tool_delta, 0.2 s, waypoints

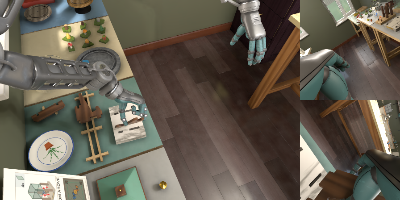R -61 714 404, 9 86 -50, 94 10 34, 38, tips 15 10 124, 15 81 125, 6 45 63, -10 43 56. L 329 569 604, -4 100 -9, -35 7 93, 96, tips 15 12 123, 21 -106 124, 4 -106 125, -13 -107 122. Base. Camera 837, -1 82 57, 100 1 0

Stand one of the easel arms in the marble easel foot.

R512503517501496500485t501517498i501484498m500500500r500499501 L500500500
